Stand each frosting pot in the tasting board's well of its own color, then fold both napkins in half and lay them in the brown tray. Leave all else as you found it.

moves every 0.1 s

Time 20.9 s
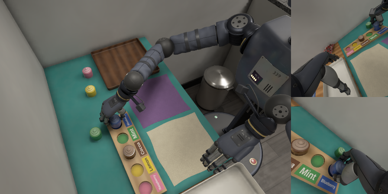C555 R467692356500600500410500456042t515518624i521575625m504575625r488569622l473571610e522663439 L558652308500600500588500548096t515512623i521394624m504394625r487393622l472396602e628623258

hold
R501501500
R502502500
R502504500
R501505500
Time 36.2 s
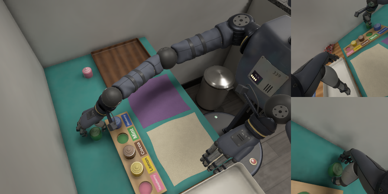C555 R446696345500600500404500473060t515509624i521584626m504584625r487584622l473586609e522654412 L558652308500600500588500548096t515512623i521394624m504394625r487393622l472396602e628623258

R501515500
R500508500
hold
hold
Rt500504500i500497500m500496500r500496500l500496500
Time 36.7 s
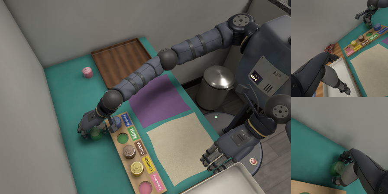C555 R446699345500600500404500474060t515509624i521584626m504584625r487584622l473586609e523656412 L558652308500600500588500548096t515512623i521394624m504394625r487393622l472396602e628623258

Rt500512500i500489500m500488500r500488500l500488500
Rt500512500r500488500
Rt500511500i500489500m500489500r500493500l500490500
Rt500500499i500501500m500503500l500499500
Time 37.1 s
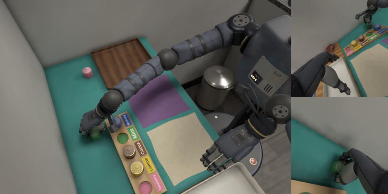C555 R446699344500600500404500473043t515517625i521575626m504575626r487573622l472574609e523656412 L558652308500600500588500548096t515512623i521394624m504394625r487393622l472396602e628623258

Rt500505499i500500499m500502499
Rt500510498i500498499
Rm500499499
Rt501510499i500492499m500495500r500497500l500497500
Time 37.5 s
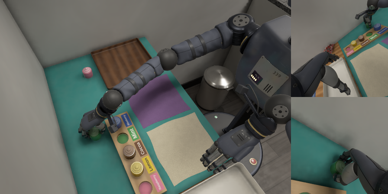C555 R446699344500600500404500474043t515519624i521577626m504577625r487573622l472575609e523656412 L558652308500600500588500548096t515512623i521394624m504394625r487393622l472396602e628623258

hold
Ri500491499m501494500
R500498500t501511498r500498500l500498500
R500486500
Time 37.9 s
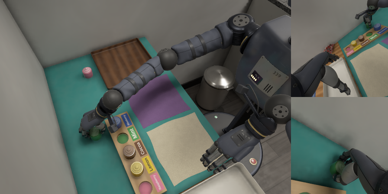C555 R446699345500600500404500474042t515518624i521575626m504575626r487570622l472572609e523656412 L558652308500600500588500548096t515512623i521394624m504394625r487393622l472396602e628623258

R500472500
R501457500
R504451500500499500500e494477503
R518457497500496500500
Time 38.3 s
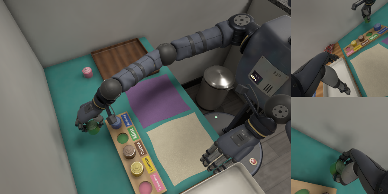C555 R448681344500600500404500472042t515518624i521575626m504575626r487569622l472571609e521649413 L558652308500600500588500548096t515512623i521394624m504394625r487393622l472396602e628623258

R534471495500494500500
R546486493500492500500
R550497492500491499500
R548508492500491499500
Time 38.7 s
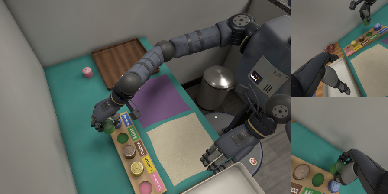C555 R467676341500600500408499461042t515518624i522575626m504575626r487569622l472571609e520652421 L558652308500600500588500548096t515512623i521394624m504394625r487393622l472396602e628623258

R540517493500492499500
R525526496
R510531499500498499500e504515507
R502531500e503512506
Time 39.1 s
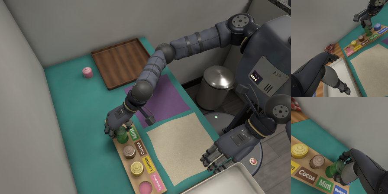C555 R475687340500600500410500456042t515518624i522575626m504575626r487569622l472571609e521660425 L558652308500600500588500548096t515512623i521394624m504394625r487393622l472396602e628623258

R501525500
R501514500500500500500
hold
hold
R500499500
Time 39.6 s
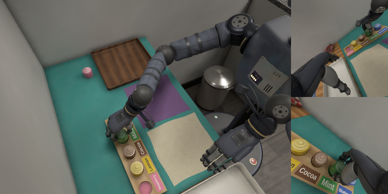C555 R476692340500600500410500456042t515518624i522575626m504575626r487569622l472571609e522663426 L558652308500600500588500548096t515512623i521394624m504394625r487393622l472396602e628623258

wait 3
R501500501
R501502501
R501504502
R501505501
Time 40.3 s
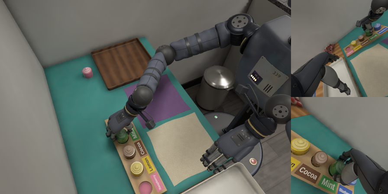C555 R476693340500600500410500456042t515518624i522575626m504575626r487569622l472571609e522663426 L558652308500600500588500548096t515512623i521394624m504394625r487393622l472396602e628623258

R501505501
R500505500
R500505500
R500505500t501511499i499493499m500495498
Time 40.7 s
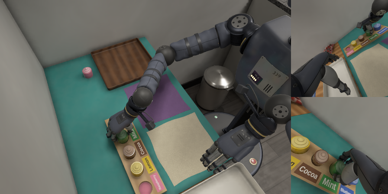C555 R476696340500600500410500456042t515518624i522575626m504575626r487569622l472571609e523664427 L558652308500600500588500548096t515512623i521394624m504394625r487393622l472396602e628623258

R501504500
hold
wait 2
R500500500t501506499i500497499m500498499
Rt500500499i501500500m500499500
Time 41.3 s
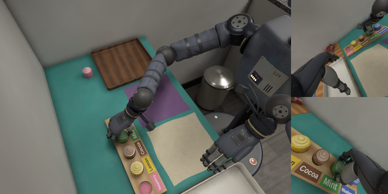C555 R476697340500600500410500456043t516518625i521575625m504575625r487569622l472571609e523665427 L558652308500600500588500548096t515512623i521394624m504394625r487393622l472396602e628623258

Rt500498500i500502500m500501500r500502500l500502500
Rt500497500i500503500m500503500r500503500l500503500
Rt500497500i499504500m500504500r500505500l500505500
Rt500494500i500506500m500507500r500511500l500511500
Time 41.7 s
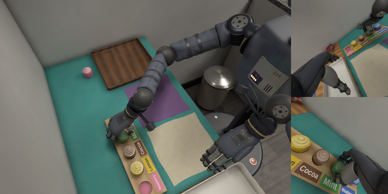C555 R476697340500600500410500456050t516514624i521579625m504578625r487573622l472575609e523665427 L558652308500600500588500548096t515512623i521394624m504394625r487393622l472396602e628623258

Rt499496500m500504500r500511500l501509500
Rm500503500l500507500
Rl500503500
hold
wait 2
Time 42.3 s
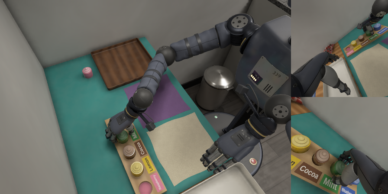C555 R476697340500600500410500456057t515511624i521583626m504582625r487583622l472585610e523665427 L558652308500600500588500548096t515512623i521394624m504394625r487393622l472396602e628623258

R500486500
R500471501
R498457504500501500500
R494455510500502500500
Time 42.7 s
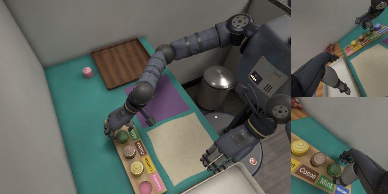C555 R476686341500600500410500456057t515511624i521583626m504582625r487583622l472585610e521661426 L558652308500600500588500548096t515512623i521394624m504394625r487393622l472396602e628623258

R485468525500505500500
R477487540500509500500l500501500e496492525
R472497547500511500500e498495531
R472499548500510500500
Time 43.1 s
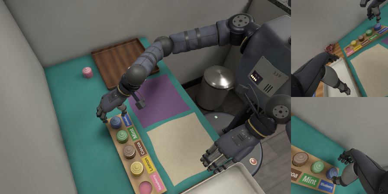C555 R467678355500600500406500467057t515511624i521583626m504582625r487583622l472585610e519656435 L558652308500600500588500548096t515512623i521394624m504394625r487393622l472396602e628623258

R473500547500510500500
R473500547500511500500m500501500r500501500
R472500547500511500500
R472501548501510500500
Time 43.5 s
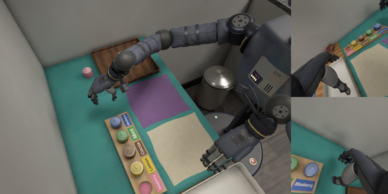C555 R455677375500600499402500482057t515511624i521583626m504583625r487583622l472586610e520656445 L558652308500600500588500548096t515512623i521394624m504394625r487393622l472396602e628623258

R473501548501510500500
R473500547500511500500t500499500i500501500r500501500l500501500e502494519
R473499546500511500500e501492516
R472499547500510501500e501493514
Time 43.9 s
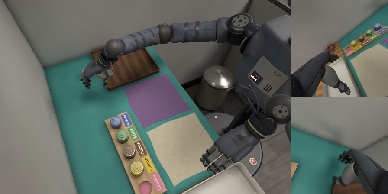C555 R444678396500600500400500497058t515510624i521583626m504583625r487584622l472587610e521653453 L558652308500600500588500548096t515512623i521394624m504394625r487393622l472396602e628623258

R472500547500510501500e501494511
R473500547500510500500m500501500
R473499547500511500500
R473501546501511500500
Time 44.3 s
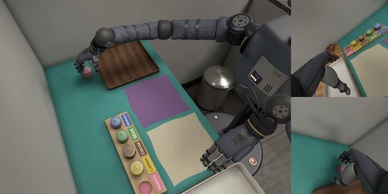C555 R433678414501600499401501510059t515510624i521583625m504584625r487584622l472587610e521650457 L558652308500600500588500548096t515512623i521394624m504394625r487393622l472396602e628623258

R475507544501510501500
R478515538500508501500
R486521524500505501500
R494522510
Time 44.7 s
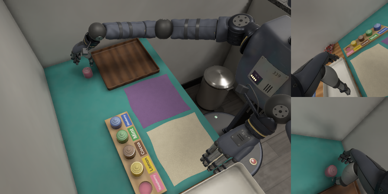C555 R423682431500600499403500524059t515510624i521583625m504584625r487584622l472587610e521650455 L558652308500600500588500548096t515512623i521394624m504394625r487393622l472396602e628623258

R499514502501501500500
R500505500
hold
hold
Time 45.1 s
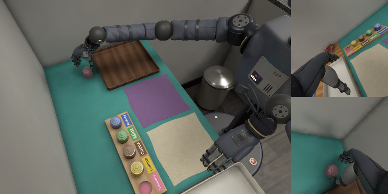C555 R422687432500600500403500525059t515510624i521583625m504584625r487584622l472587610e521651455 L558652308500600500588500548096t515512623i521394624m504394625r487393622l472396602e628623258

hold
R500508500
R500517500
R500522500
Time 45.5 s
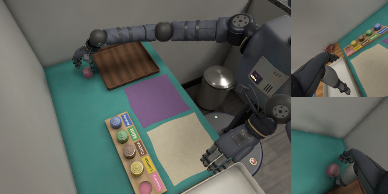C555 R422692432500600500403500525059t515510624i521583625m504584625r487584622l472587610e521652455 L558652308500600500588500548096t515512623i521394624m504394625r487393622l472396602e628623258

R500521500
R500518500
R500514500
R500508500
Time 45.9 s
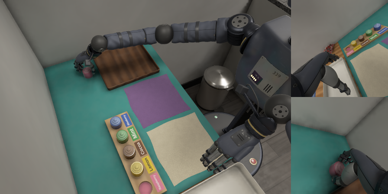C555 R422699432500600500403500525059t515510624i521583625m504584625r487584622l472587610e522656454 L558652308500600500588500548096t515512623i521394624m504394625r487393622l472396602e628623258

hold
hold
Rt500504500i500496500m500496500r500496500l500497500
Rt500512500i500488500m500488500r500488500l500489500
Rt500512500
